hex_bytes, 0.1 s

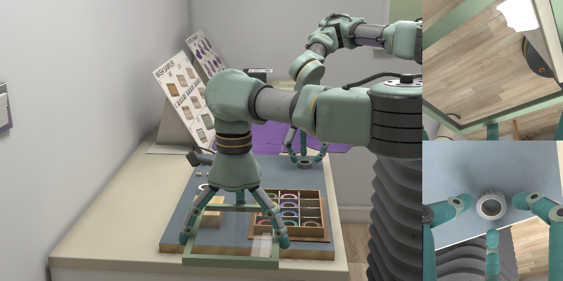R 242 520 1384, 0 100 0, 89 0 45, 53, tips 0 -34 147, 30 17 147, -30 17 146. L 28 444 824, 0 100 0, 14 0 99, 142, tips 0 93 140, 82 -48 138, -82 -47 138. Base. Camera 578, -1 32 95, 100 4 0

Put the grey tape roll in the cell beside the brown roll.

7FA801802800800800A18800800800800800800800800800800800800800800800000800800800800800800800800800800800800
